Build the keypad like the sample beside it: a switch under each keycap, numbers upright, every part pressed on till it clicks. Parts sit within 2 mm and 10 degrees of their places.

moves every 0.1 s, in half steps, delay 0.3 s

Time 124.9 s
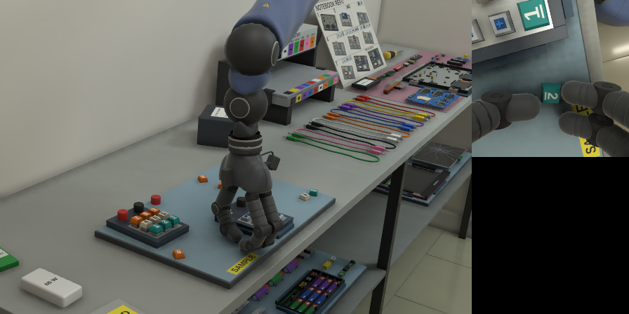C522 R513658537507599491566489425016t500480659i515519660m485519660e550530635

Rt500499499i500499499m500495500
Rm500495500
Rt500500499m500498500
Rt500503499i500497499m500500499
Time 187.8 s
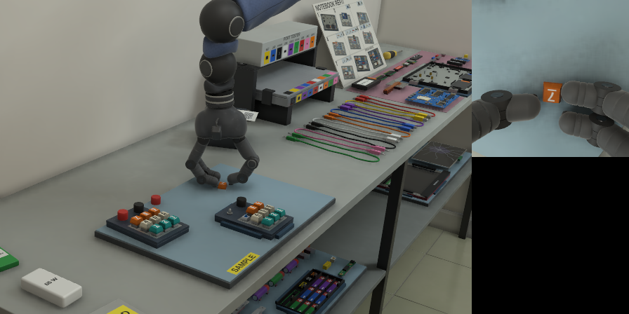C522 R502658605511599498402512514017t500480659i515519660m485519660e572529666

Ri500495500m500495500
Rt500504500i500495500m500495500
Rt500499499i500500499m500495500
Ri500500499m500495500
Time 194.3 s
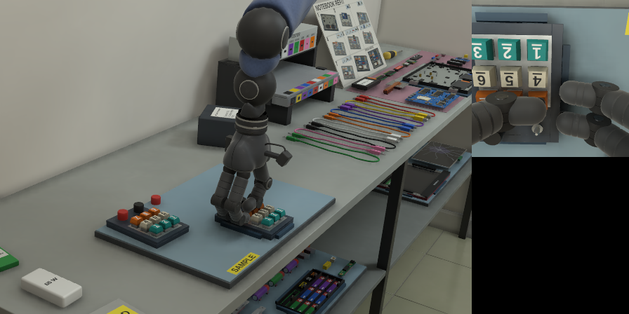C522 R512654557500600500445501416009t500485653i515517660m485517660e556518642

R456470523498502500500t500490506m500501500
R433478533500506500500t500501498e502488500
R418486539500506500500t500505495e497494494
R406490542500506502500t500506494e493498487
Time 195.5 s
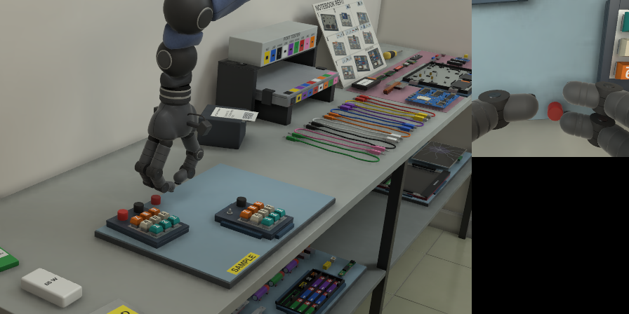C522 R472649576501600499438500422020t500478659i515520660m485520660e552518635

R502528496
R502530496
R502516498
hold
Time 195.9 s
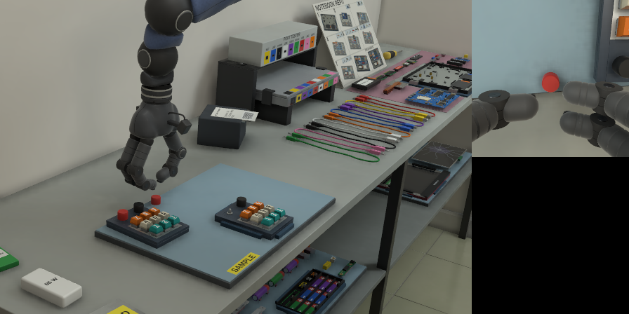C522 R466651579500600499437500422020t500478659i515520660m485520660e551521634

hold
hold
R500506498
R500514498
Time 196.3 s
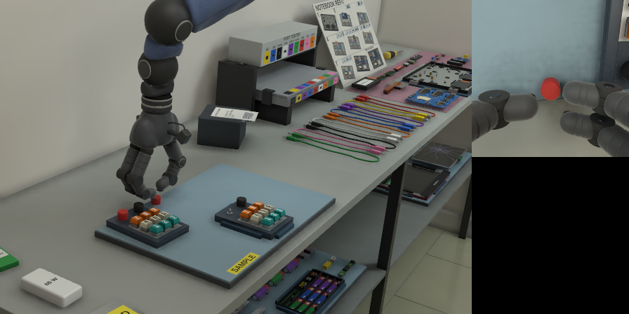C522 R467655579500600499437500422020t500478659i515520660m485520660e551522634

R500514498
R502508498
hold
hold
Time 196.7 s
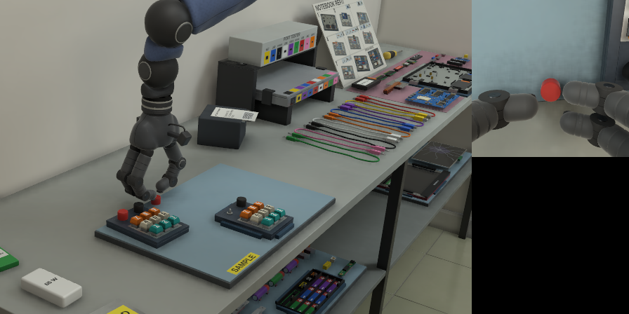C522 R466656579500600499437500423020t500478659i515520660m485520660e550524634

hold
Rt500503500i500495500m500496500
Rt500504500m500495500
Rt500504500i500495500m500495500
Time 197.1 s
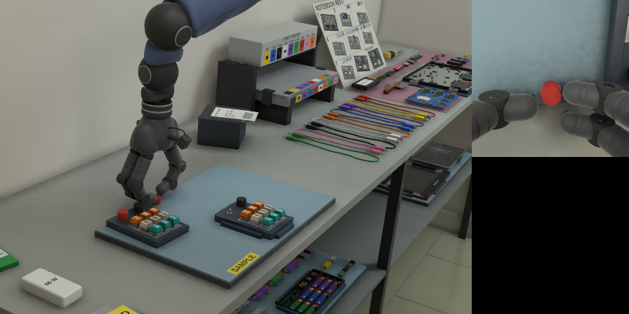C522 R467657579500600499437499422020t500478659i515520660m485520660e550524634

Rt500504500i500494500m500495500
Rt500499500i500499500m500495500
Rm500495500
Rm500495500
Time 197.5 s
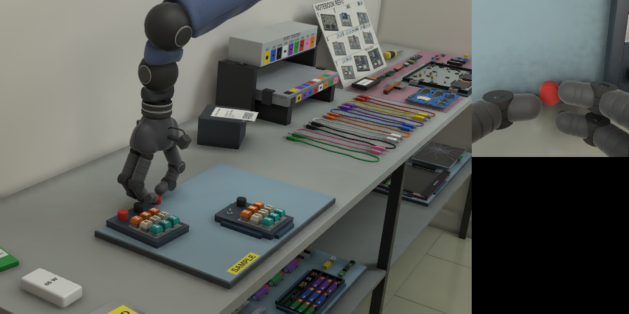C522 R467657579500600499437499422012t500481659i515516661m485515660e550524634

Rt500501499i500499499m500498500
Rt500503499i500497499m500499499
Rt500505498i500495498m500499498
R502492496t500505498
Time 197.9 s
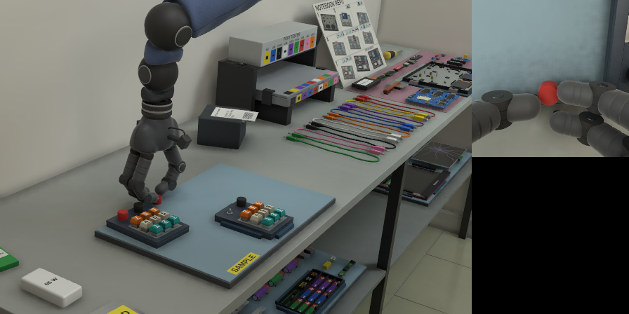C522 R467657579500600499437500422009t500480659i515515661m485509660e550524634

R504462496t500505498m500499499
R511432493m500499500e508456503
R533438487502496500500i500494497
R560466478502494500500
R581490469500490500500
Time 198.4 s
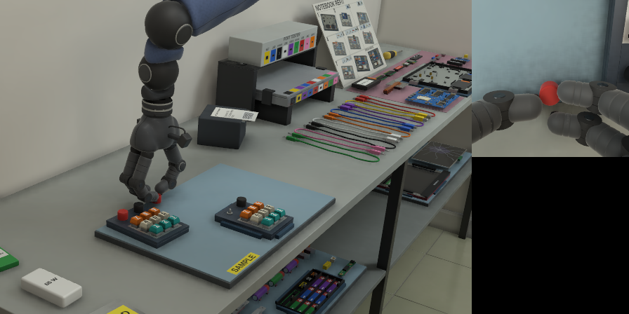C522 R467653578500600499437499422008t500482659i515515661m485508659e551520635

R593494464500488500500e522490534
R601498461500488498500e519490528
R601502461500490498500e514494521
R589506467500490498500e512502521
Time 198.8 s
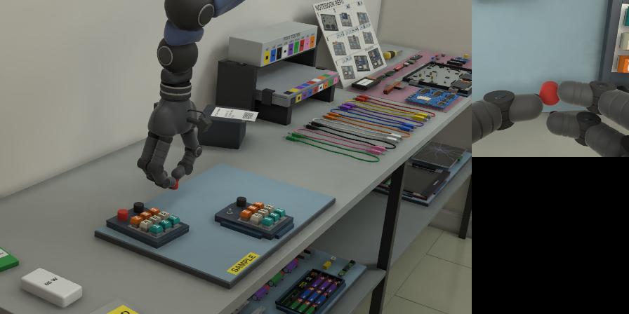C522 R480646574499600500441499419007t500482659i515515661m485508659e556514641

R573508470500490498500e507504513
R548510481
R527512489500498498500
R510508495
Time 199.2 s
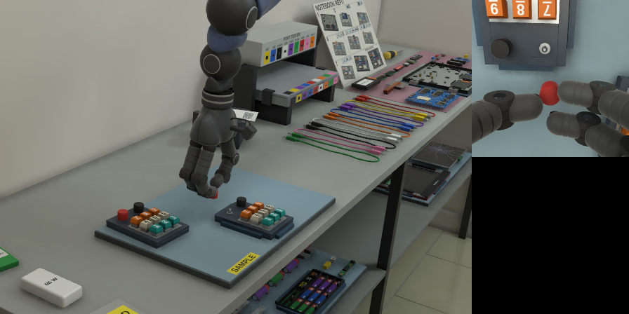C522 R499647567499600500448500415007t500482659i515515661m485508659e559513645

hold
hold
R502498498
R502502498
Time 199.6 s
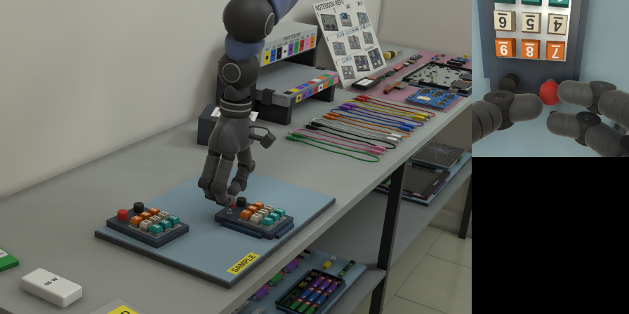C522 R504649565500600500449500414007t500482659i515515661m485508659e559514646

R502508496
R502512496
R502510498
R500508498
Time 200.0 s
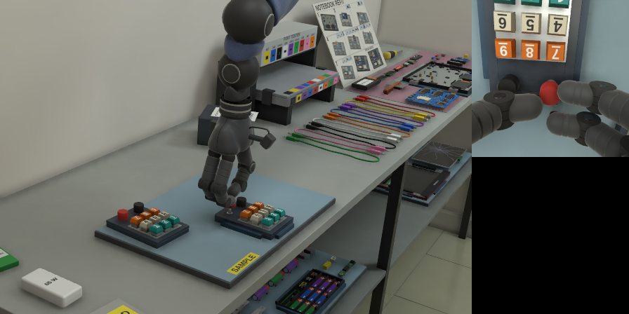C522 R505650565500600500449500414007t500482659i515515661m485508659e559515646

R500508498
hold
hold
hold
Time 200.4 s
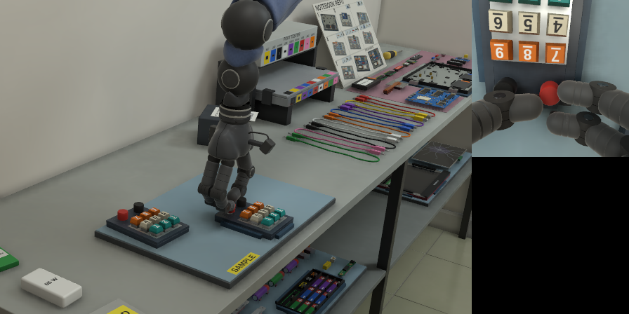C522 R505653565500600500449500414007t500482659i515515661m485508659e558516646

Rt500503498i500495497
Rt500501499i500498499
R500500498t500499500i500501500m500501500
Rt500498500i500502500m500502500
Rt500496500i500504500m500504500
Ri500505500m500504500
Rt500499500i500503500m500506500
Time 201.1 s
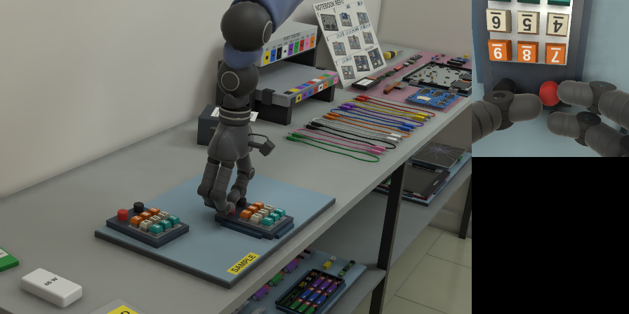C522 R504653565500600500449500414009t500481659i515516661m485508659e558517646

hold
hold
hold
hold
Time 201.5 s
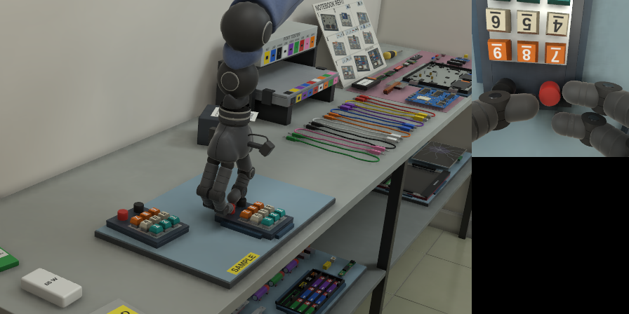C522 R504653565500600500449500414016t500478659i515520661m485514659e558517645

hold
R502496496
R502488496
R501480494m500502501
R498482480t500501500i500499500m500503501
R494494464i500499499e486500477
R495508470e483508476
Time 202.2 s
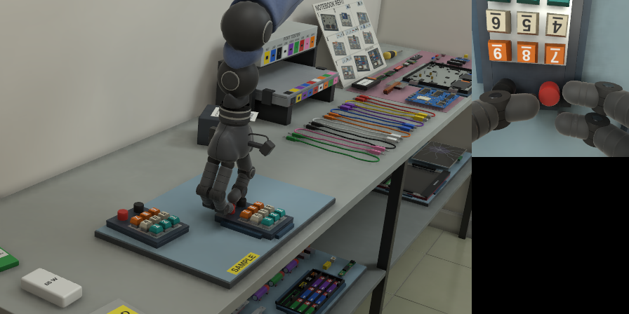C522 R504652565500600500449500414016t500479659i515520661m485515659e558516646

R499516488
R504522502
R507526505
R504526504
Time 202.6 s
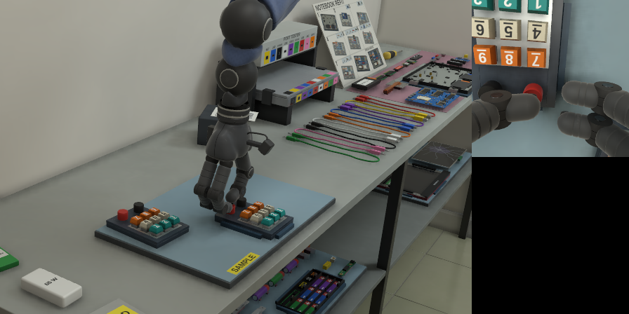C522 R504652560500600500449500414016t500479659i515519660m485518660e556516642

Rt500497505
Rt500495507
Rt500494508
Rt500488509i500504500m500505500
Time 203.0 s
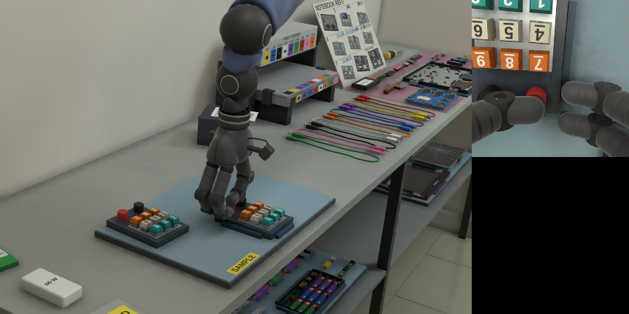C522 R504654561500600501449501414012t500484653i515519660m485518660e556517642

R500504498t500477510i500513500m500514501
R502488498t500466514i500521508m500521509
R507462505t500456520i500519515m500519515
R515436512t500460518e525458524
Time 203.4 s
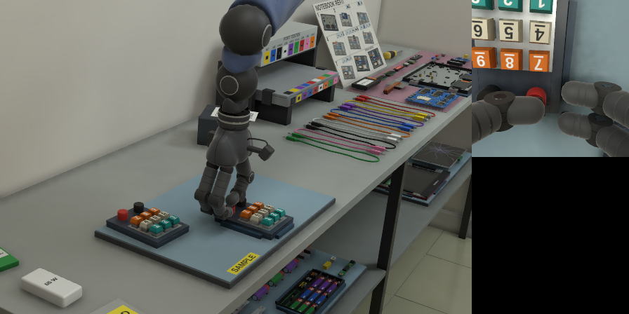C522 R504654561500600501449501414015t500482653i515521660m485520660e556517641

R529414527t500488509i500508508m500508508e540440538
R547404541t500508502i500504504e556434556
R563406560t500515500i500503502m500503502e572438571
R572414571t500512498e583442578
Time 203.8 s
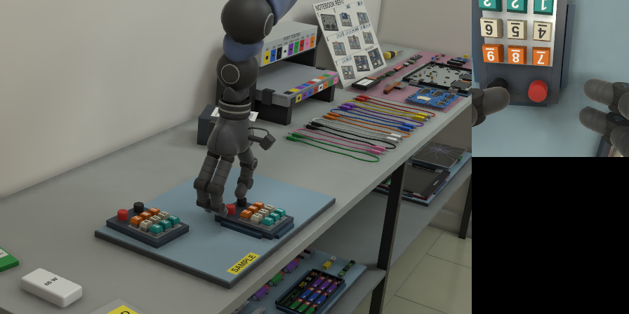C522 R505644563500600501449500414082t500438675i515542674m485542674e561509646

R567428567t500505499e580452570
R558442558e570464559
R545460542e553476543
R531474527
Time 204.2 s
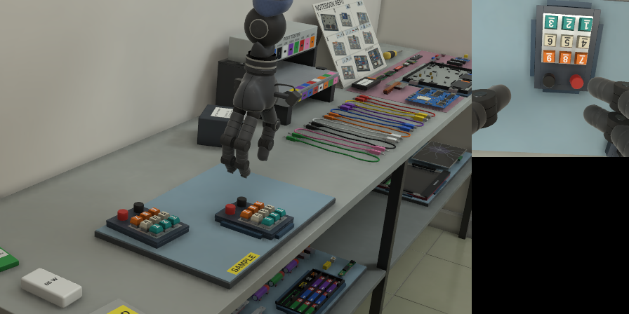C522 R518626576499600500449499414071t500452675i515546677m485546677e577496661

R515486512
hold
hold
R500498496
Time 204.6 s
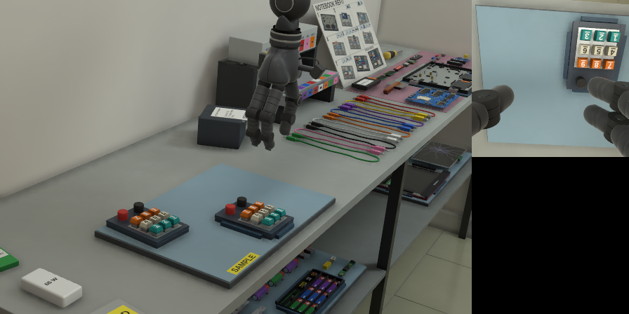C522 R527619585499600500449500414071t500452675i515546677m485546677e585492667

hold
hold
hold
hold
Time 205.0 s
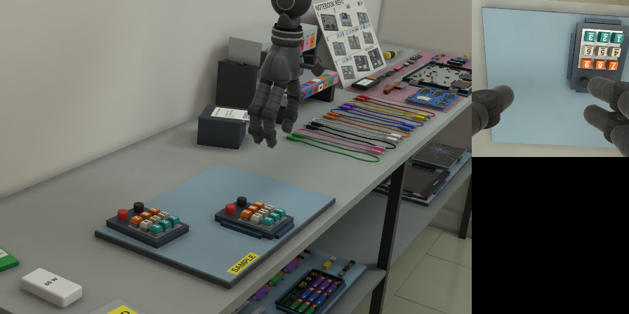C522 R527619585500600500449500414071t500452675i515546677m485546677e585492667

hold
hold
hold
hold
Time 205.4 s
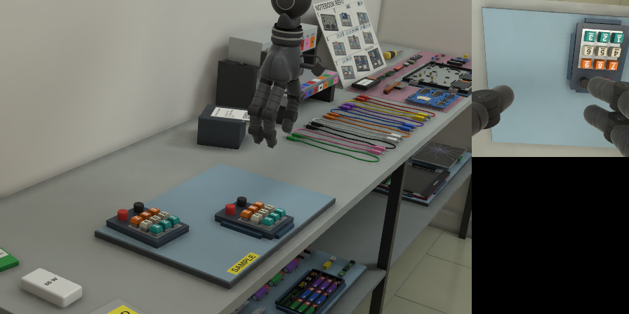C522 R527619585500600500449500414071t500452675i515546677m485546677e585492667

hold
hold
hold
hold
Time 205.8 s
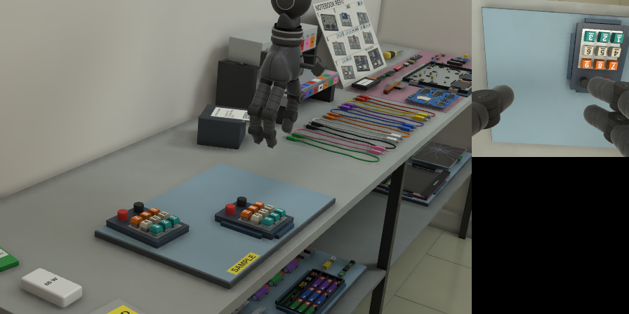C522 R527619585500600500449500414071t500452675i515546677m485546677e585492667

done
